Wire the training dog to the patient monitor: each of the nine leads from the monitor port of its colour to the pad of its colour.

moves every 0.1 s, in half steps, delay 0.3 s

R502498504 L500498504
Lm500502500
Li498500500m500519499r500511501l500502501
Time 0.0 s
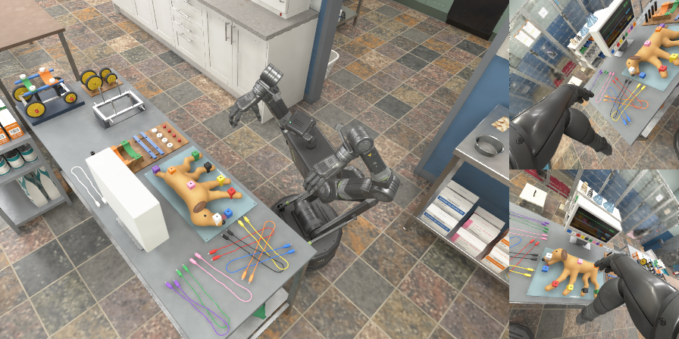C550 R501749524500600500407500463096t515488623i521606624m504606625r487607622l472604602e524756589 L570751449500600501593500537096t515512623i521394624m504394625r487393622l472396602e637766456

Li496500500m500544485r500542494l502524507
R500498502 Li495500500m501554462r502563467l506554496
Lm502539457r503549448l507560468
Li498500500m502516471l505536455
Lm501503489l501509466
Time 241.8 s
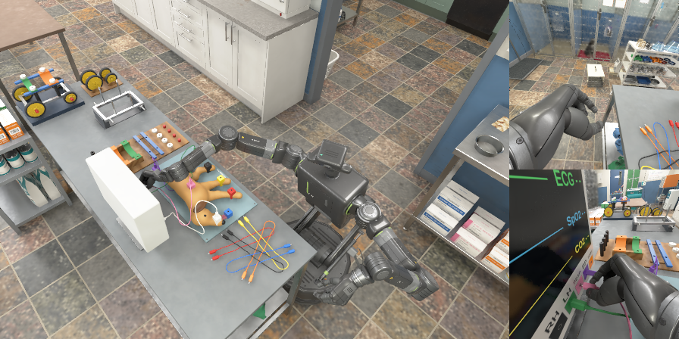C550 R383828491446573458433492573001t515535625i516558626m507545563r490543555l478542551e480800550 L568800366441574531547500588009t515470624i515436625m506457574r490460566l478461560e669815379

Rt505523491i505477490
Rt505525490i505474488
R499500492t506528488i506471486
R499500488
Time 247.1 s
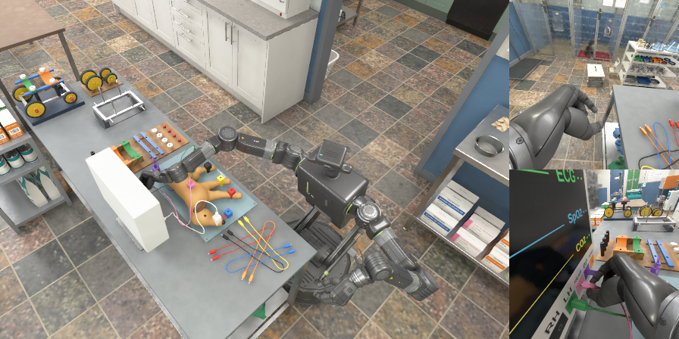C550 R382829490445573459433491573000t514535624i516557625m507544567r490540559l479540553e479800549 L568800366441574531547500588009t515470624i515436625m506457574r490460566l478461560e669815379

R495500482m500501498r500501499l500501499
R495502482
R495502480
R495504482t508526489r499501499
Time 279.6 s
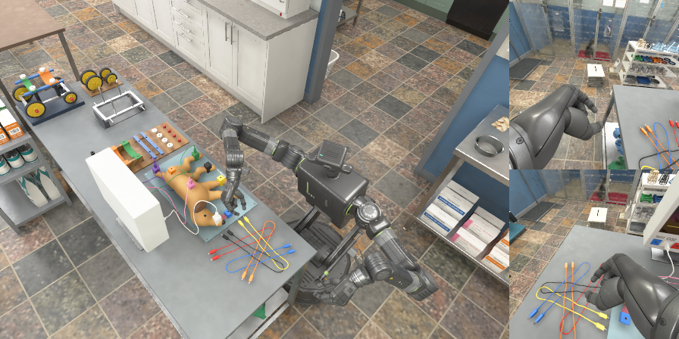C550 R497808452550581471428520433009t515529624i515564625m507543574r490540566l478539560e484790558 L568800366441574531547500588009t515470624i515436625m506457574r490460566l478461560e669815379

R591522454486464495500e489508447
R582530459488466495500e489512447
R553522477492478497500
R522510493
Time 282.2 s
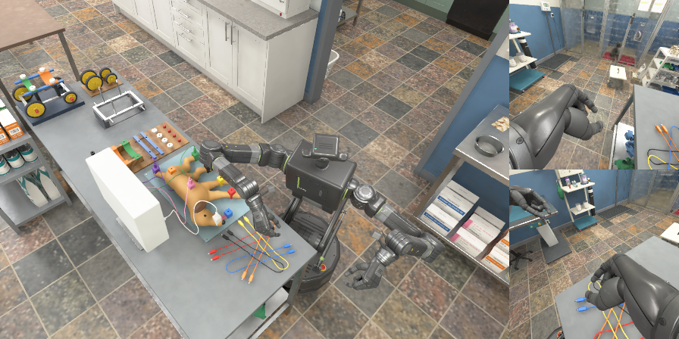C550 R537814433567575504493512401009t515529624i515564625m507543574r490540566l478539560e462792519 L596800377434575512519501598009t515470624i515436625m506457574r490460566l478461560e689815417

hold
hold
hold
hold
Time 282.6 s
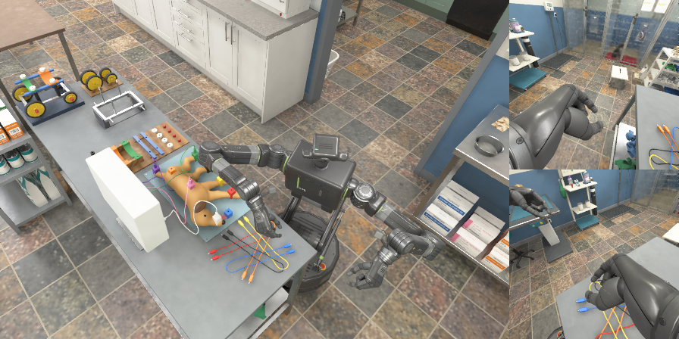C550 R538814432566575505494512401009t515529624i515564625m507543574r490540566l478539560e461792517 L598800377434574512518500598009t515470624i515436625m506457574r490460566l478461560e690815420

hold
hold
R522532499496486496500
R540568495492470495500
R536598496490462493500
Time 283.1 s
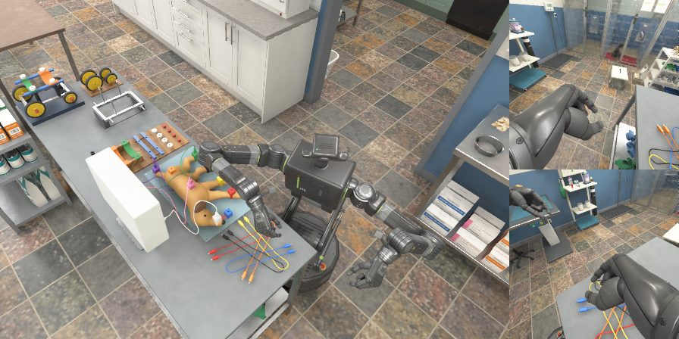C550 R538814433566575505493512401009t515529624i515564625m507543574r490540566l478539560e461792517 L598800377434574511518500598009t515470624i515436625m506457574r490460566l478461560e690815420

R518604499489462491500
R506608504489464491500e497588484
R506600506489466491500e501582486
R508582507492478495500
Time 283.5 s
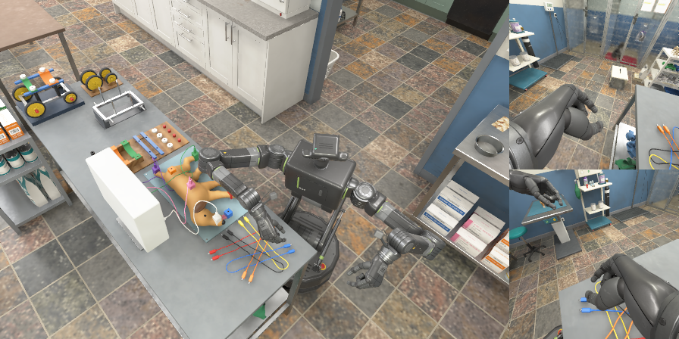C550 R544825432567573513510508401009t515529624i515564625m507543574r490540566l478539560e460801512 L598800377434574511518500598009t515470624i515436625m506457574r490460566l478461560e690815420

R510560507496490498500
R510534507
R507520508
R502508506
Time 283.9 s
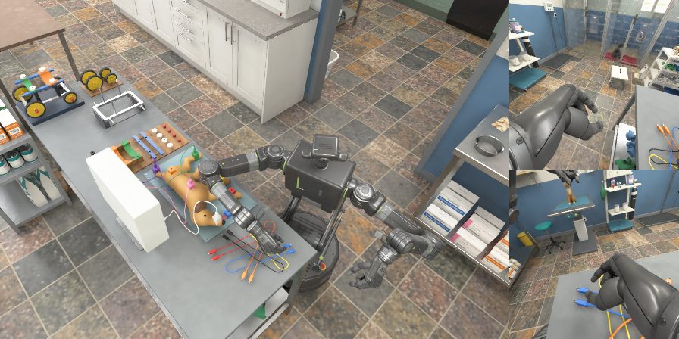C550 R545846433567570523532501405009t515529624i515564625m507543574r490540566l478539560e460817509 L598800377434574511518500598009t515470624i515436625m506457574r490460566l478461560e690815420

hold
hold
R526514498500496500500
R548530495500494500500
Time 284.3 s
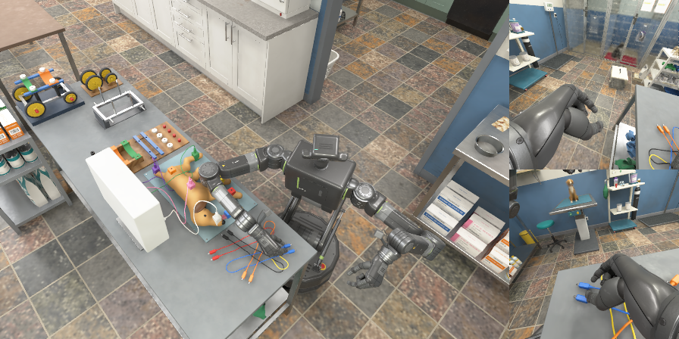C550 R547851434567571523533500406009t515529624i515564625m507543574r490540566l478539560e460820509 L598800377434574511518500598009t515470624i515436625m506457574r490460566l478461560e690815420

R544536497500494500500
R522530499
R504522502
R500514504
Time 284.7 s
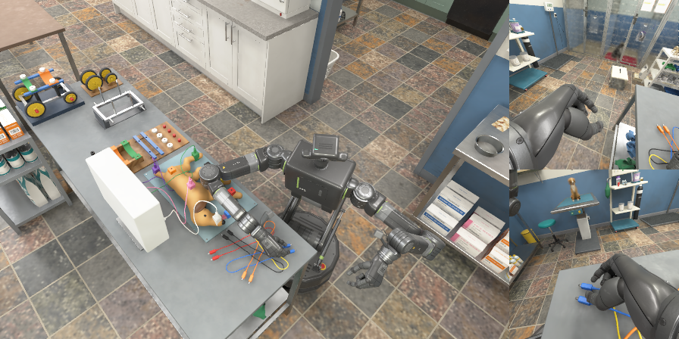C550 R550853433567571524534500406009t515529624i515564625m507543574r490540566l478539560e462821505 L598800377434574511518500598009t515470624i515436625m506457574r490460566l478461560e690815420

hold
hold
hold
hold
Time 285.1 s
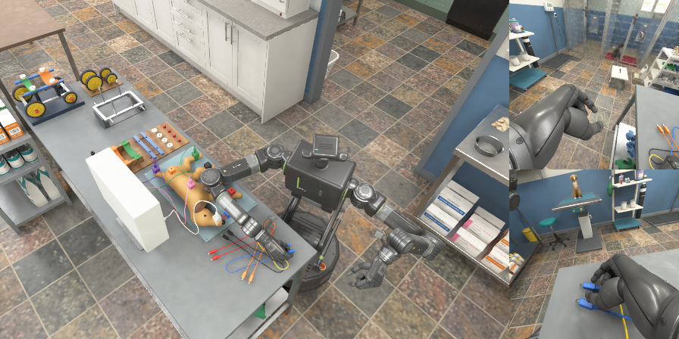C550 R554859433566571526536500407009t515529624i515564625m507543574r490540566l478539560e463824503 L598800377434574511518500598009t515470624i515436625m506457574r490460566l478461560e690815420

Rt500501500i500498500
Rt500504500i500496500
hold
R498498500t500503500i501496500
Rt500503500i501496500
R500494502t500503500i501496500
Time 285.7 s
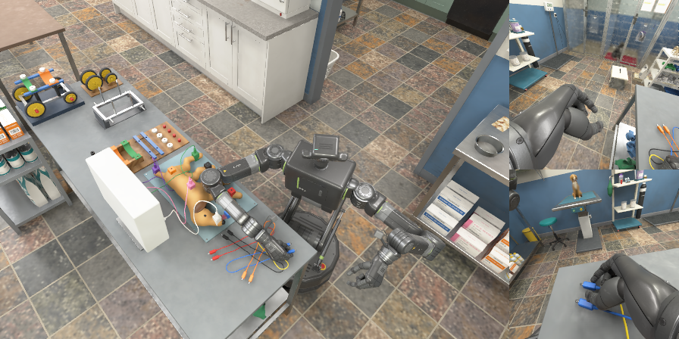C550 R554860433566571526536500407007t515531624i515562625m507543574r490540566l478539560e463824503 L598800377434574511518500598009t515470624i515436625m506457574r490460566l478461560e690815420

R500478502t500502499i500497499e500482498
R500458502t501511497i502488496m500500498r500500498l501501498
R498430504496508498500t501512497i502488496m500500497r500500497
R498412506494514496500t501512497m500500497r500500497l501501497
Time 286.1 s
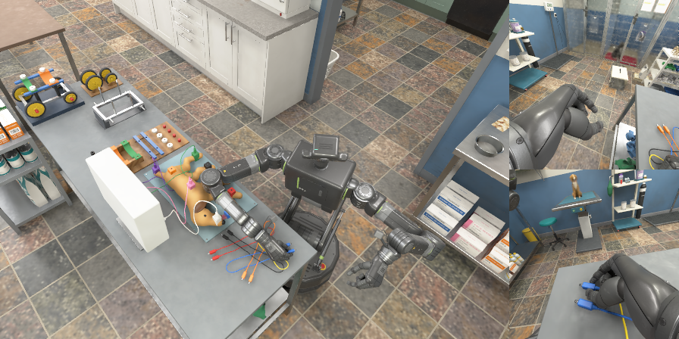C550 R554859432566571526536500407003t515533624i516559626m507543574r490540566l478539560e463824503 L598800377434574511518500598009t515470624i515436625m506457574r490460566l478461560e690815420

R496392506490522493500m500500497r500500497
R494386506487526491500m500500497r500500497l500500498e488432535
R490380503485530491500m500500497r500500497l500500498
R484382501487530491500
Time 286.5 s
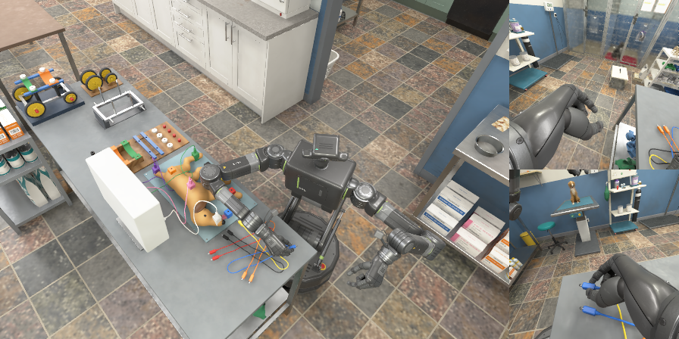C550 R554847432568570521531498405001t515535624i517558625m507543572r490540563l479540557e462817505 L598800377434574511518500598009t515470624i515436625m506457574r490460566l478461560e690815421

R474384496487530491500m500500497r500501497l500501498
R463388490487530489500
R455392485485530489500m500500497r500501498l500501498e501454540
R447398481487532491500e502460536
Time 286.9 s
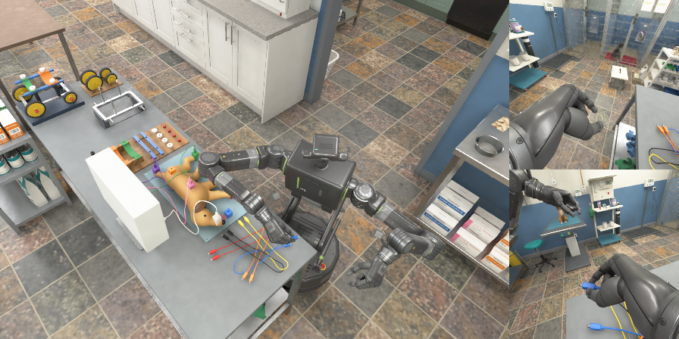C550 R552824432574567501512488401001t515535624i517558625m507543568r490540560l479540555e459803513 L598800377434574511518500598009t515470624i515436625m506457574r490460566l478461560e690815420

R436404478487532491500m500501498r500501498l500501498e500470538
R432410474487530491500
R432408474485530491500
R440404478485530491500
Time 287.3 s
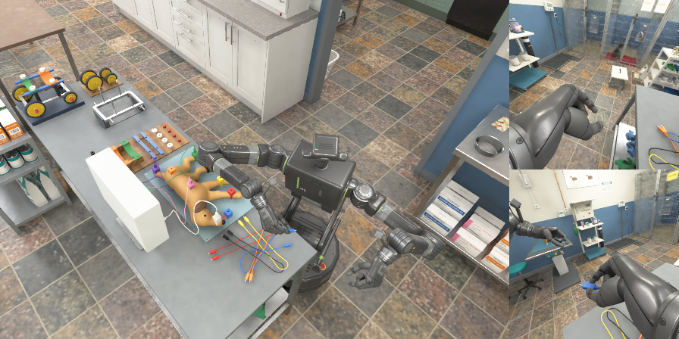C550 R544803428576561479490479403001t515535624i517558625m507544565r490541557l478541552e459795521 L598800377434574511518500598009t515470624i515436625m506457574r490460566l478461560e690815420

R451398483489522483500
R459394487490516475500e506480504
R469390490490512471500e508476499
R478390495490510469500t501512496i501487495m500501499r499501500e510474495
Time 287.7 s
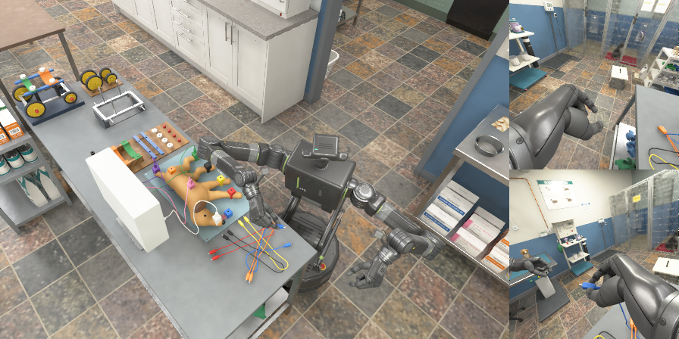C550 R531784422573553458469472409002t515535624i517558625m507545564r490542556l478542551e460790526 L598800377434574511518500598009t515470624i515436625m506457574r490460566l478461560e690815420

R488384499490510469500t502515495i502485494e512470493
R494386502490510469500t502517494i503482493m500500499
R498386504490510469500t502520493i504480492
R500384504490510469500t503522491i504478490
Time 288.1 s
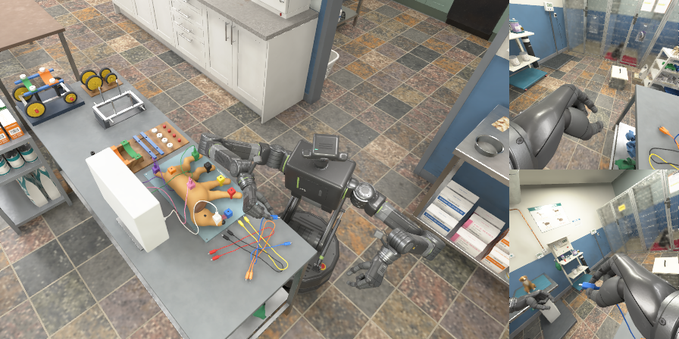C550 R524762419577536448455473415002t515535624i516558625m507545563r490542556l478542551e461786526 L598800377434574511518500598009t515470624i515436625m506457574r490460566l478461560e690815420

R500384504490512469500t503524490i501476489
R500384504490512469500e527452488
R500384506490510469500t506525490i504477489
R500384506490510469500t506524490
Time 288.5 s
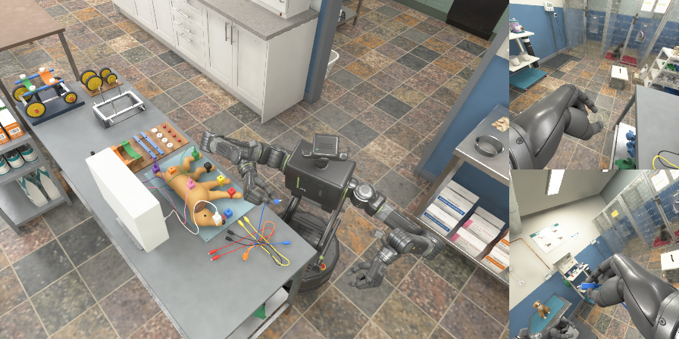C550 R524738418579515441444479420000t513536624i521556625m507545562r489543556l478542551e464779523 L598800377434574511518500598009t515470624i515436625m506457574r490460566l478461560e690815420

R502386504490510469500
R502384504490512469500
R502384504490512469500
R500386506490510471500e553446481
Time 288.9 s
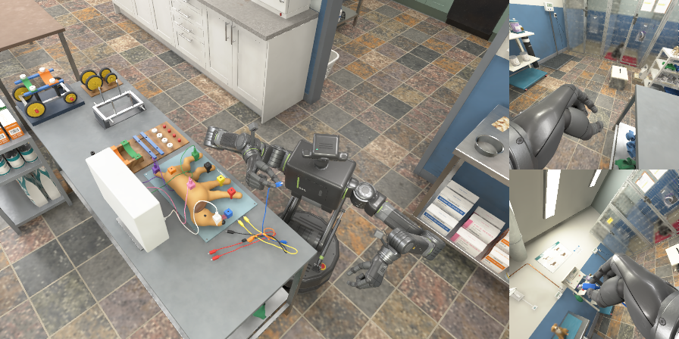C550 R524715418576494435435487425001t513535624i516557625m507545562r489543556l478542551e470770520 L598800377434574511518500598009t515470624i515436625m506457574r490460566l478461560e690815420

R500384504493508478500
R500388504495504488500
R500408504
R498436504
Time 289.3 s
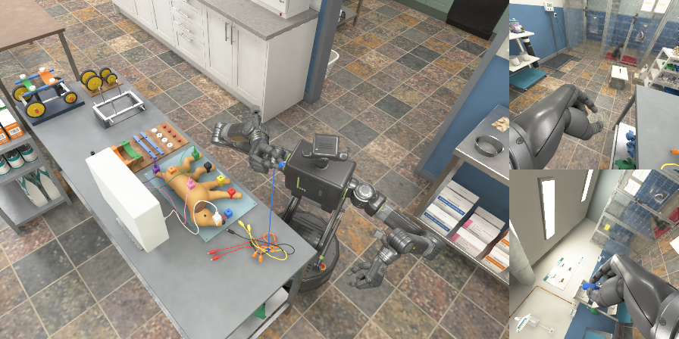C550 R524691418568475431428497430001t514535624i516557625m507545562r489543556l478542551e479760515 L598800377434574511518500598009t515470624i515436625m506457574r490460566l478461560e690815420

R496464504
hold
hold
R498498506
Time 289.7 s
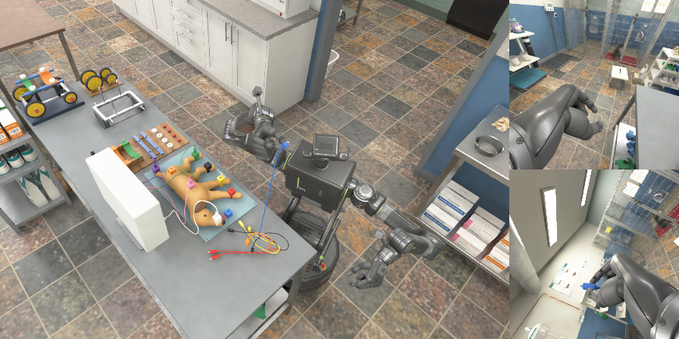C550 R524673418565471430427500432001t514535624i516557625m507545562r489543556l478542551e491752510 L598800377434574511518500598009t515470624i515436625m506457574r490460566l478461560e690815420

hold
hold
hold
hold
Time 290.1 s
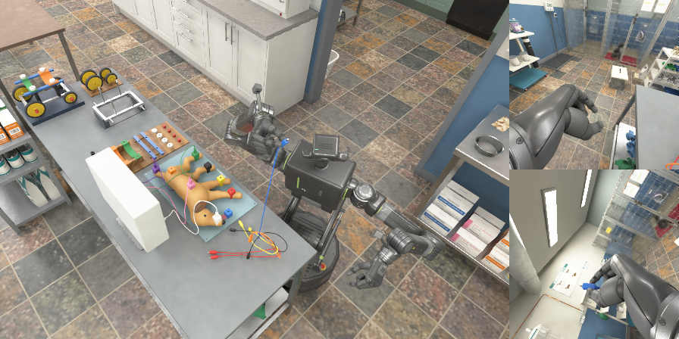C550 R524672418565470430427500432001t514535624i516557625m507545562r489543556l478542551e492751509 L598800377434574511518500598009t515470624i515436625m506457574r490460566l478461560e690815420

hold
hold
hold
hold
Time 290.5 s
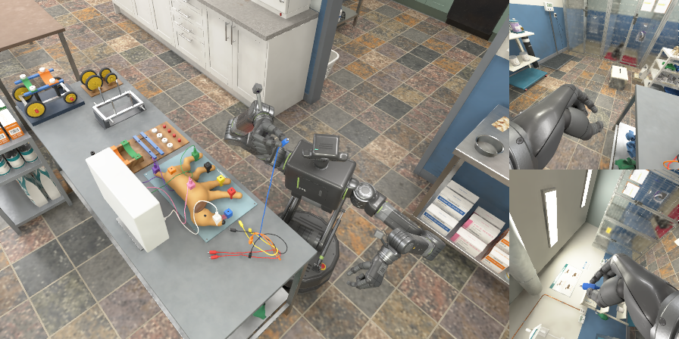C550 R524672418565470430427500432001t514535624i516557625m507545562r489543556l478542551e492751509 L598800377434574511518500598009t515470624i515436625m506457574r490460566l478461560e690815420

hold
hold
hold
hold
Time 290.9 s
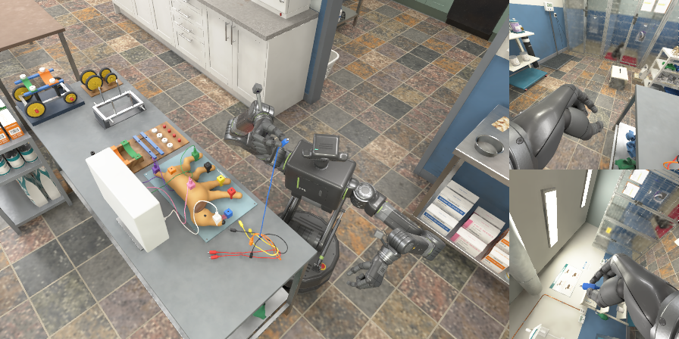C550 R524672418565470430427500432001t514535624i516557625m507545562r489543556l478542551e492751509 L598800377434574511518500598009t515470624i515436625m506457574r490460566l478461560e690815420

hold
hold
Rt506524490
hold
